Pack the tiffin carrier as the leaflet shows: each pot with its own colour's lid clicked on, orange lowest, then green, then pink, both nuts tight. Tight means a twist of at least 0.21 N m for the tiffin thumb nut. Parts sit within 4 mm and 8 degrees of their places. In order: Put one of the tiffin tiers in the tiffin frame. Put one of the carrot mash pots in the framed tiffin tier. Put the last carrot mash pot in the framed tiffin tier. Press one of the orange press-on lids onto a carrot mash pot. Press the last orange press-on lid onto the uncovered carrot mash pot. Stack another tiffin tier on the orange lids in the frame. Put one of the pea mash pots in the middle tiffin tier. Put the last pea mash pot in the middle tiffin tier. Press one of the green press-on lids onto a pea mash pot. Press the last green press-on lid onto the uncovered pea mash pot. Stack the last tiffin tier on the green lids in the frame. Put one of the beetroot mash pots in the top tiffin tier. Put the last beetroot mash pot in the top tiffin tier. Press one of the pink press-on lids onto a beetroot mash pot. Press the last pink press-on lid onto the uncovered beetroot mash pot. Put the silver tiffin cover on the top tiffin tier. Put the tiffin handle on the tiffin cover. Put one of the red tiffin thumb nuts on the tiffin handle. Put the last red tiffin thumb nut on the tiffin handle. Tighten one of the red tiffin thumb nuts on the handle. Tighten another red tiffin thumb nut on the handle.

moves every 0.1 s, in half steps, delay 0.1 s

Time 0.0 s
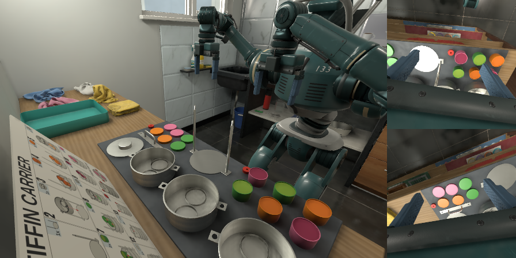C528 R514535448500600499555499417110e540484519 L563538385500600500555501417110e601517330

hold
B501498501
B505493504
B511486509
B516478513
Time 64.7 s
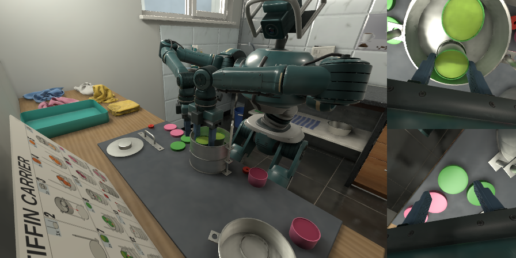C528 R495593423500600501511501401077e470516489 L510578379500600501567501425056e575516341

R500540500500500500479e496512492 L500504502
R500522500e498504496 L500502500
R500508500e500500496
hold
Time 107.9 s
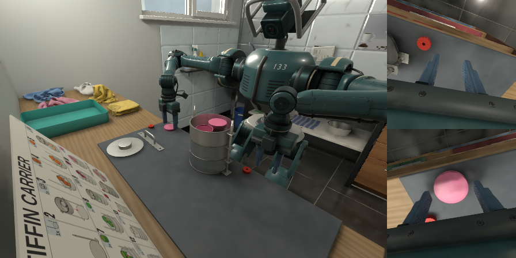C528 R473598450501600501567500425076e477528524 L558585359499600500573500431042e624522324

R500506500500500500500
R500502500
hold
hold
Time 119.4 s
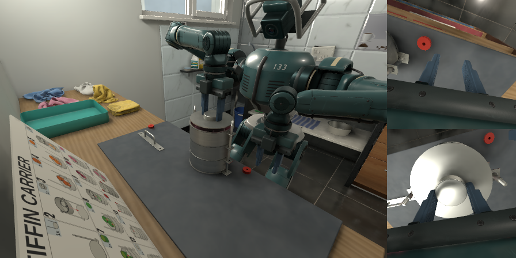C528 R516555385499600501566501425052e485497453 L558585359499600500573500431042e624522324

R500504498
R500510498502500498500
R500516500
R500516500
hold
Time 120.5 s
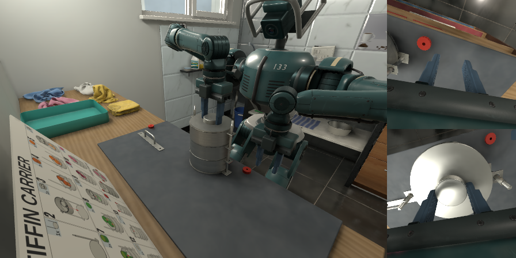C528 R516558384500600502566501425059e485499452 L558585359499600500573500431042e624522324

R500494500
R498468502e506480506
R490444504500500500540
R463446520500500500540
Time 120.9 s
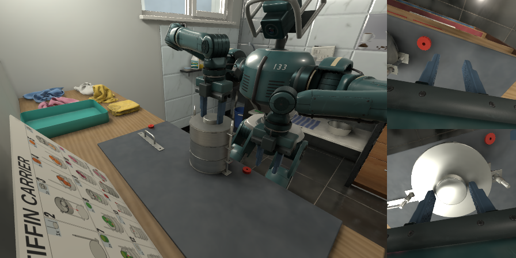C528 R516553385500600502566501425061e486495453 L558585359499600500573500431042e624522324

R433464537500500500540
R414494548
R408518552e463520572
R406530552e467524569
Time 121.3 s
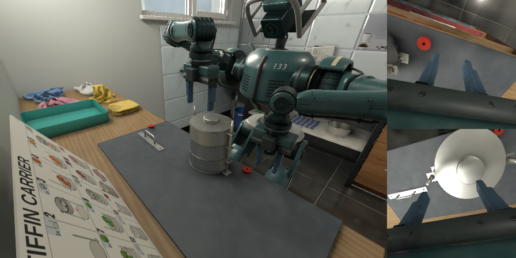C528 R502548393501600501566501425095e479497466 L558585359499600500573500431042e624522324

R406530552e471526567
R406532552500500502500e475528565
R406532554e479528563
R406532554
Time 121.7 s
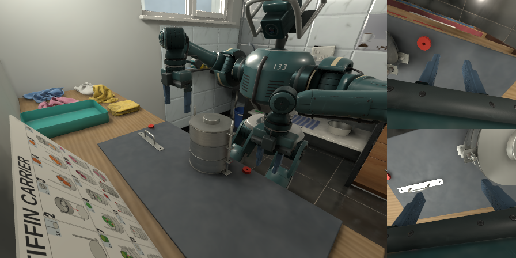C528 R482555404500600501567501425103e474503480 L558585359499600500573500431042e624522324

R406534552500500500500
R410544548
R420558543
R437576535
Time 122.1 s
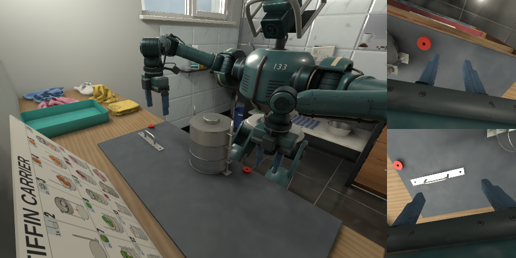C528 R463563415501600501567500425103e471511490 L558585359499600500573500431042e624522324

R451590528e493534520
R471584515
R488568506
R498538502
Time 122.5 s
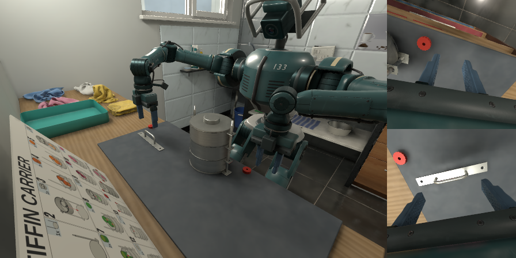C528 R454580420501600501567500425103e469518492 L558585359499600500573500431042e624522324

hold
R500500500
hold
R500502500
R500518500
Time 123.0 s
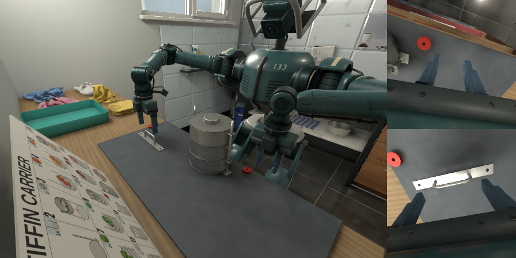C528 R454584420500600501567501425103e469518492 L558585359499600500573500431042e624522324

R502534500
R502548500
R502552498498500500500
R500544500
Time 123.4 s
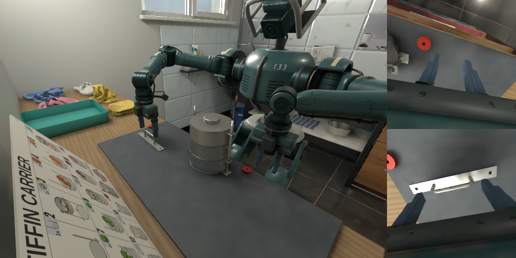C528 R454591420500600501567501425103e469522492 L558585359499600500573500431042e624522324

R500532500500500500477
R500516500
R500506500
R500502500
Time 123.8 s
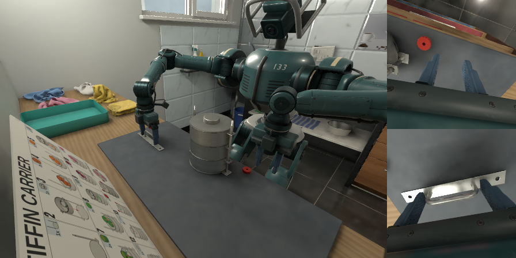C528 R454597420500600501567500425090e468524491 L558585359499600500573500431042e624522324

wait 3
R500500500500500500490
hold
hold
R500472500
R500440500e504470508
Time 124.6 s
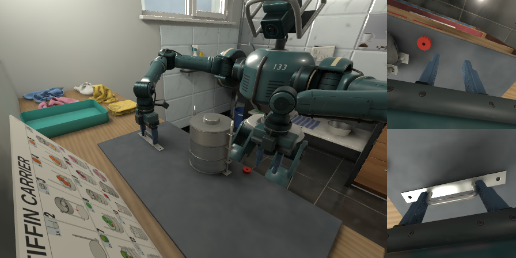C528 R454596420500600501567500425086e468523491 L558585359499600500573500431042e624522324

R500412498
R502400500
R508394496500500500500
R518396489
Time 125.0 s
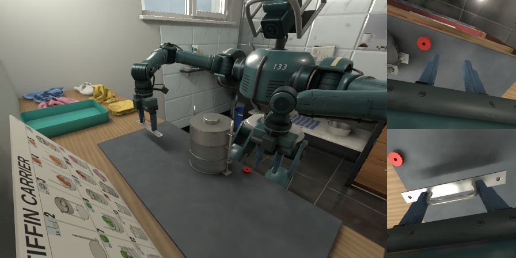C528 R455575420500600500567500425086e470515493 L558585359499600500573500431042e624522324

R535402481
R549412472e511456476
R565428463e513456467
R576442457e514460461
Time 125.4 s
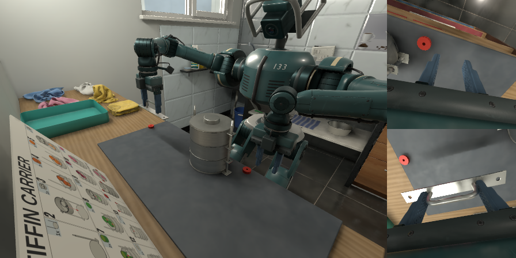C528 R464557414500600500567500425086e472507489 L558585359499600500573500431042e624522324

R584456453e514466455
R590464450
R590468450
R590470450
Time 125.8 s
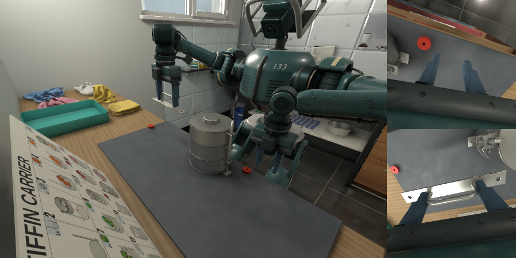C528 R483549404500600501567501425086e475500478 L558585359499600500573500431042e624522324

R590468450
R590468450e532468441
R590468450e538466438
R588472450e540472438
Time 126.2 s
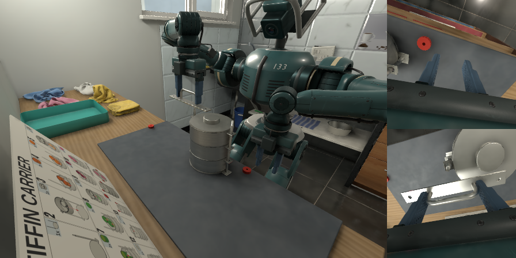C528 R502542393500600501566501425086e482494465 L558585359499600500573500431042e624522324

R582486455e538482442
R572506461e532492451
R543524476
R514530491
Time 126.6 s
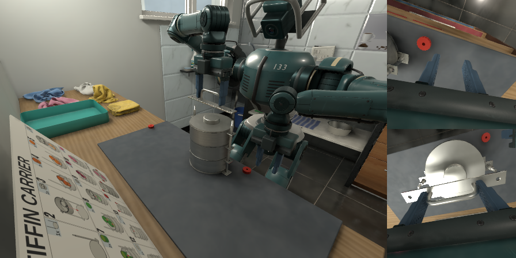C528 R516542385499600501567501425086e488491454 L558585359499600500573500431042e624522324

R500524500
hold
hold
hold
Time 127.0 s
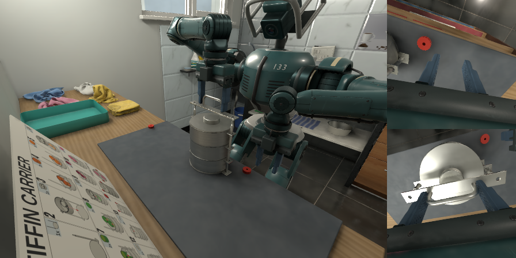C528 R516546385500600500567500425086e487493454 L558585359499600500573500431042e624522324

R500504500
R500508502
R500512502
R500512500
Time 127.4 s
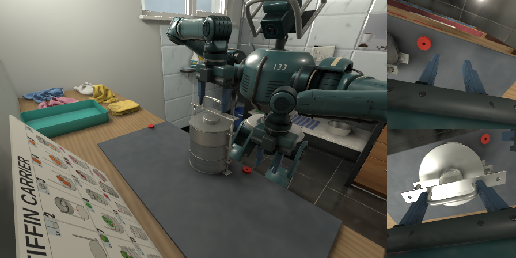C528 R516547385500600500567500425086e487493454 L558585359499600500573500431042e624522324

R500514500
R500514500
R500518500
R500520500
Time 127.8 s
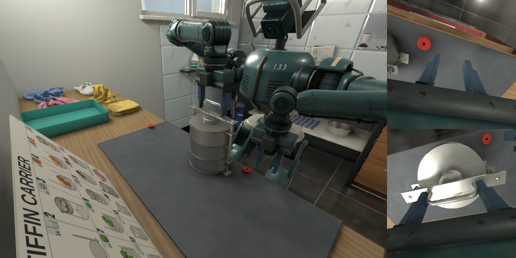C528 R516550385500600500567500425086e486495454 L558585359499600500573500431042e624522324

R500514500
hold
hold
R500502500500500500514
R500500500500500500511
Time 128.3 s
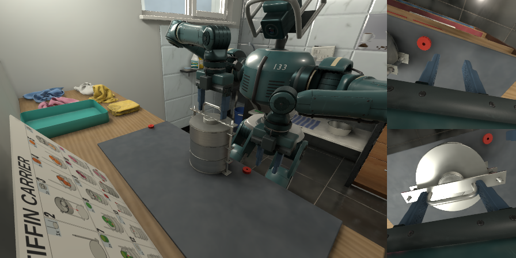C528 R516552385500600500567500425086e486495454 L558585359499600500573500431042e624522324

hold
R500494500
R500468500
R498440502500500500460 L498500502
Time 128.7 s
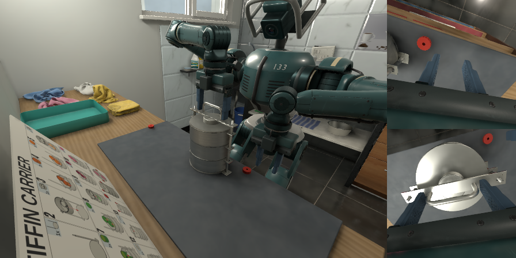C528 R516551385500600500567501425097e486495454 L558585359499600500573500431042e624522324

R487420513500500500460e509466522 L485500517
R469422529500500500460 L469502533
R446458550500500500463 L456508548
R429500567 L450520552
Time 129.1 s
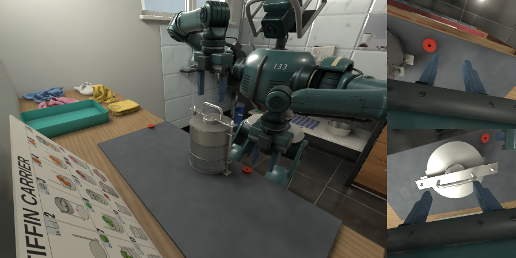C528 R512535389500600500567500425066e486490461 L554586363500600500573500431042e615521324

R421526575e457524586 L464542538
R423530577e464526588 L485558517
R425530575e467530585 L498554504
R423530575e473534583 L502538500502498502479
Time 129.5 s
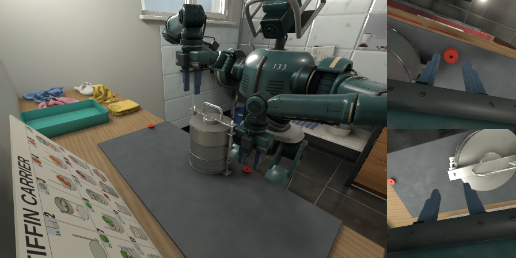C528 R496540405500600500567500425042e477496480 L548595370500600500573500431042e606526325

R421530575e479534583 L500522500
R423530575e485536581 L500510500500500500500
R423530575e491536578 L500502500
R421530575
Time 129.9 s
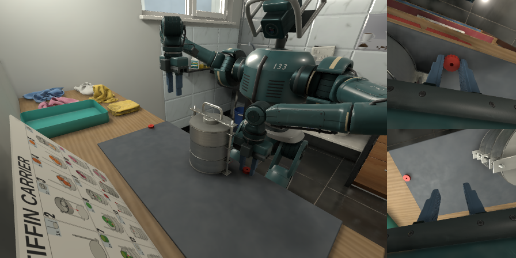C528 R480547421500600500567500425042e474503498 L548599370499600500573501432027e606527325

R423530575
R423532575 L502496500
R425538571 L504474496500500500490
R429546569 L508446492500498500500
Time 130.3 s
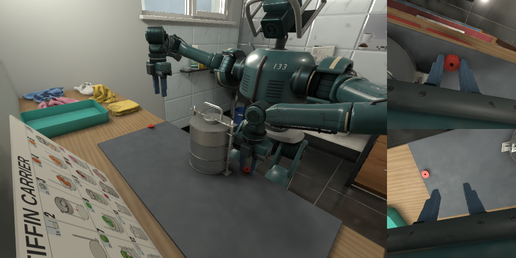C528 R463553437501600500567499426042e475512512 L548598370499600500573501432027e607526325

R436564561e510532546 L516426491500484500500e528460501
R448580550 L522422497500462500500e530456503
R463594536 L518432511500432500500e518464503
R479596523 L513450521500414498500e500468506
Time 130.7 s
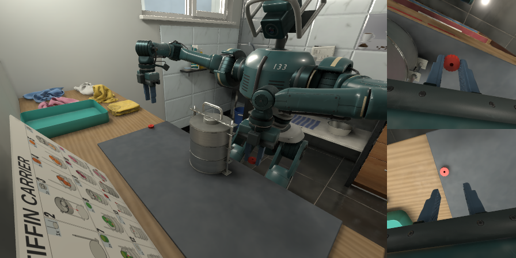C528 R451568449501600500567500426042e476520520 L551583369499600500585501447027e613518325

R490564510 L507474518500440498500
R496522502500500502500 L502492506
L500500500500496500500
L500500498
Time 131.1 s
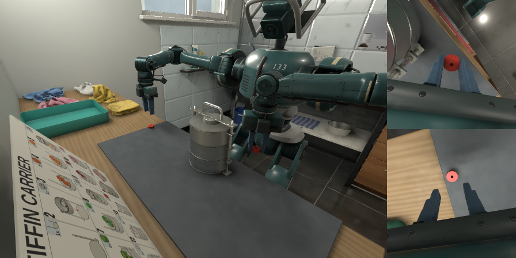C528 R449579451500600500567500425042e476522521 L553578372499600500598501479027e612516326

hold
R502504500 L500498502500494500500
R502526500 L505482516500456500500
R500548500 L507464530500416500500
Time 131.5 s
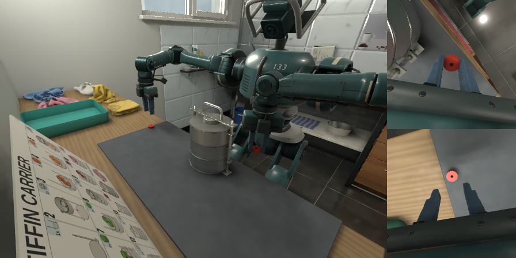C528 R449580451500600500567500426042e476523521 L553578372500600500599500485027e611515326

R498538500 L507456536500398500500e488458512
R500514500 L507456534500394500500e489452516
L505456530500392500500e491454516
L501456524500392500500e493456518
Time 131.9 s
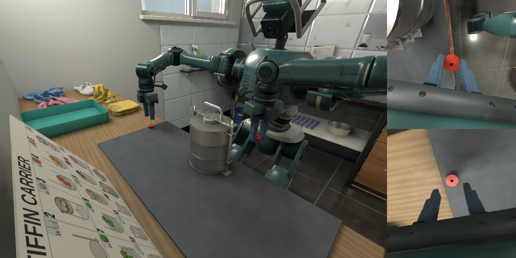C528 R449586451500600501567500426042e476524521 L554569379499600500583501555027e609506329

L497458518500392500500e497454520
L492460512500392500500
L486460507500392500500
L482460501500392498500
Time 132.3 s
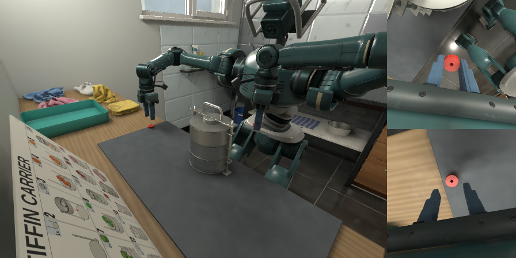C528 R449586451500600500567500425042e476524521 L554560383500600500520500598027e609497333

L478462495500392498500e499456526
L474462489498392500500
L469462485498394500500
L467462479498392500500
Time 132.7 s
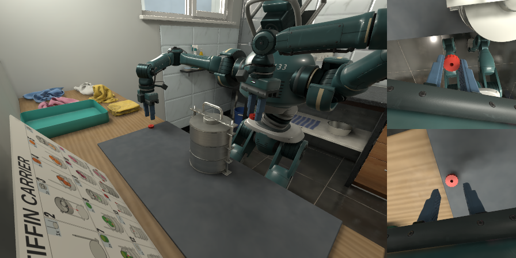C528 R449586451500600500567500425042e476524521 L549551382500600500445501583027e608488338

L463464475498392500500e497464528
L461464474498394500500e495462530
L461464474500394500500e493464530
L463464473498394502500
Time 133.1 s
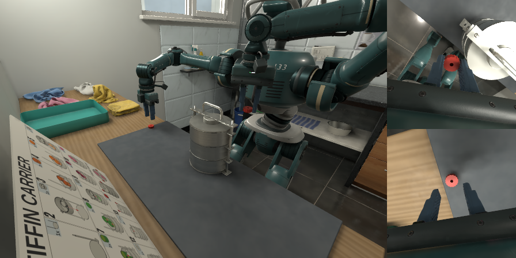C528 R449586451500600500567500425042e476524521 L541544377501600500402501520027e607481345

L463466473498392502500
L463470475498392500500
L469484479500394500500
L475500483500396500500
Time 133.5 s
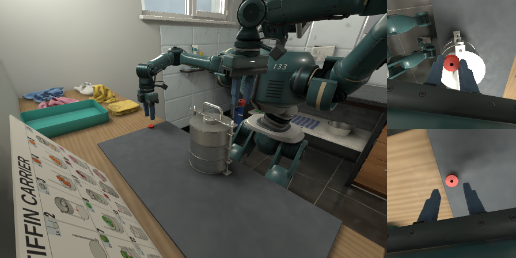C528 R449586451500600500567500425042e476524521 L533537371501600500417501444027e604475351

L486514489500412502500
L494520494498432500500e495484524
L500516498498462500500
L500506500500486500500
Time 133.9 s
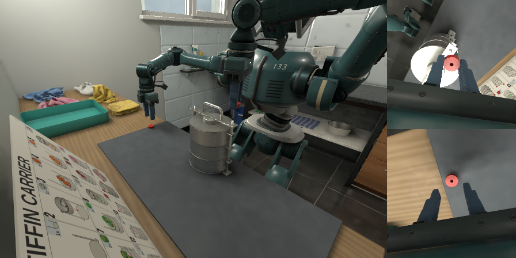C528 R449586451500600500567500425042e476524521 L530540369500600500461500408027e603472356

L500500500
hold
R500504500 L500502502
R500518500 L500518502
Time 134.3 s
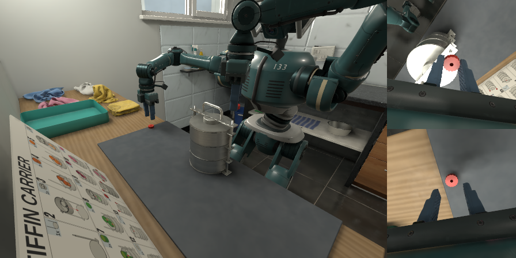C528 R449586451500600500567500425042e476524521 L530540369500600501464500407027e603472356

R500534500 L500534504
R500548498 L500538502
R500552500500500498500 L500534502
R500544500 L500526500
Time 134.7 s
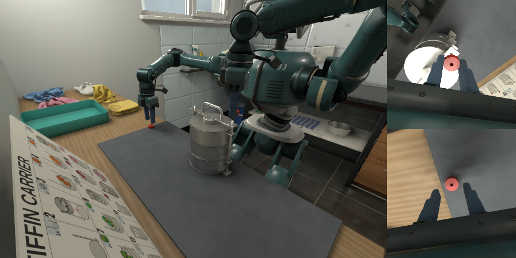C528 R449594451500600501567500426042e475526520 L530546370500600500464500407027e601473355

R500532500500500500478 L500518500e496498504
R500518500 L500516500e496496508
L500516500e496496504
L500512500
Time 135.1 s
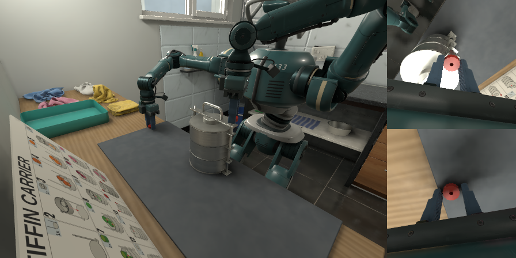C528 R449599451500600501567500426028e475527519 L530551370500600501464500407027e600473356

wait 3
R500500500500500500490
hold
hold
R508476492500508500500
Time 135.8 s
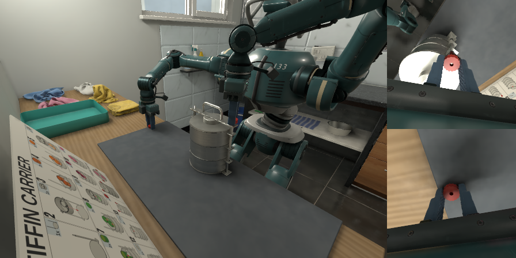C528 R449600451500600501567500426027e475527519 L530551370500600501464500407027e600473356

R519450481500518500500
R538436462500526500500
R554434448500532500500e491472468
R564434439500534500500e488466456
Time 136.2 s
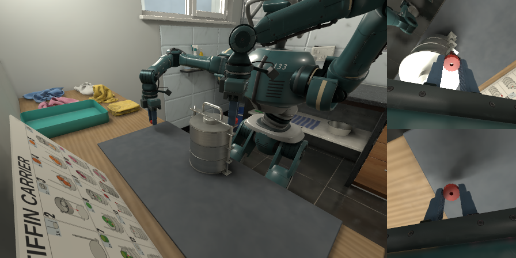C528 R456587444500600500552500415027e474523516 L530551370500600500464500407027e600473356

R564436441500534498500e490464454
R564436439500534498500
R564436439500536500500
R564436439500536500500
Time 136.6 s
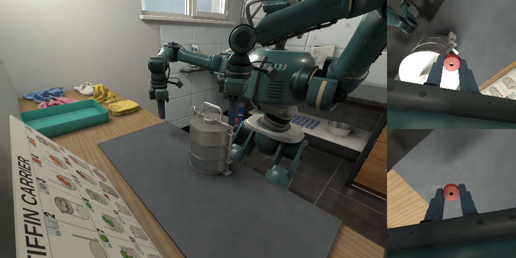C528 R470574431500600501529501404027e472515506 L530551370500600501464500407027e600473356

R564436441500534498500
R564434439500534498500e503454436
R564434439500536500500e509448434
R564436439500536500500e515448433
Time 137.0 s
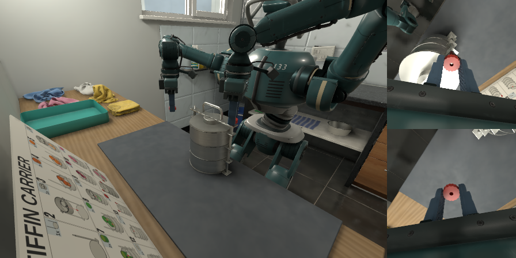C528 R484560418500600501504501400027e473506492 L530551370500600501464500407027e600473356

R562436439500534500500e521448433
R562436439500534500500
R562436441498534500500
R554446450498530500500
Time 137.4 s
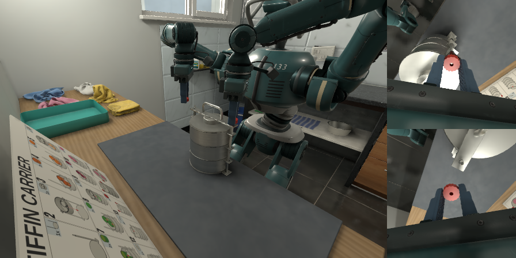C528 R497546406500600501479501402027e478495478 L530551370500600501464500407027e600473356

R540460462500522498500
R521478479500512498500
hold
R500500500
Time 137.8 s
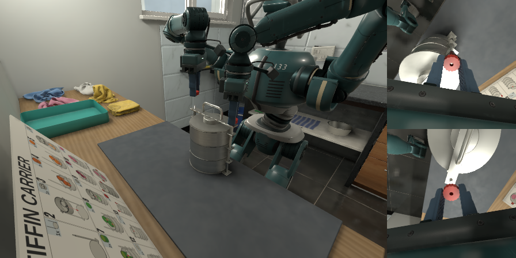C528 R502540400500600500468501405027e481491472 L530551370500600501464500407027e600473356

hold
hold
hold
R500518500
R500534500500498502500
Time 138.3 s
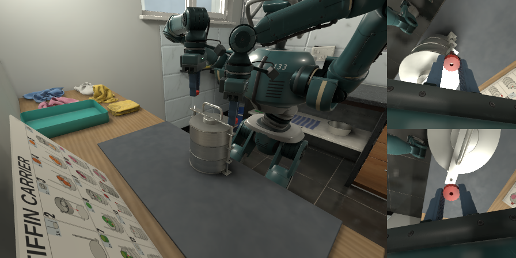C528 R502541400500600500469500405027e481492472 L530551370500600501464500407027e600473356

R500540502
R500536500e496508498
R498528500e498504498
R500518500
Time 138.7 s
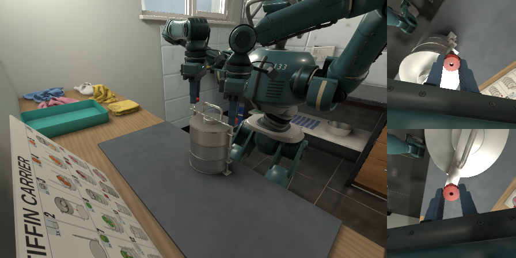C528 R502549401499600500469500405027e480494472 L530551370500600501464500407027e600473356

R500518500
R500518500
R500512500
hold
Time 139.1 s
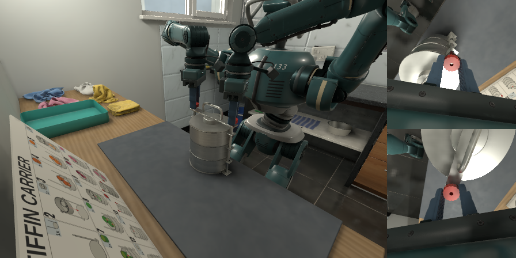C528 R502552401499600500469500405027e479495472 L530551370500600501464500407027e600473356

hold
R500504500500546500500 L500502500500548500500
R500502500500594500500e512478502 L500502500500594500500
R500502500500614500500 L500502500500614500500
